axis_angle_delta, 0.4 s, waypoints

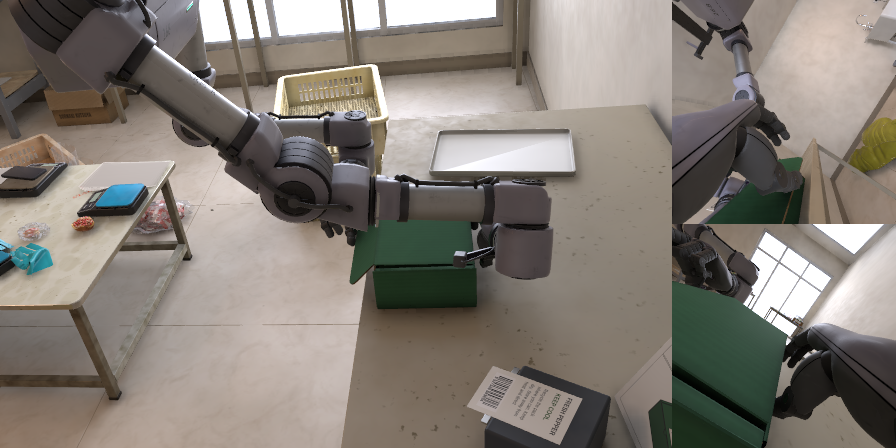R 521 -36 848, -10 49 -86, -2 87 50, 55, tips 15 12 125, 24 81 125, 5 82 125, -11 40 66, -27 38 60. L 280 -5 862, 17 -83 -54, 36 56 -74, 48, tips 16 -15 124, 23 -78 125, 5 -78 125, -11 -40 66, -27 -38 60. Base. Camera 428 -961 1512, -14 83 -54, 99 8 -13

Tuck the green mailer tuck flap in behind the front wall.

right position: 0.0 0.0 0.0; gripper: 5.5; thumb: 0.0 0.0 0.0; index: 0.0 0.0 0.0; middle: 0.0 0.0 0.0; ring: 0.0 0.0 0.0; little: 0.0 0.0 0.0
left position: 2.4 -0.1 0.0; rotation: 0.68 0.74 0.02 0.2; gripper: 5.6; thumb: -0.2 0.8 0.0; index: 0.0 0.0 0.0; middle: 0.0 0.0 0.0; ring: 0.0 0.0 -0.1; little: 0.0 0.0 0.0
base: 0.0 0.0 0.0
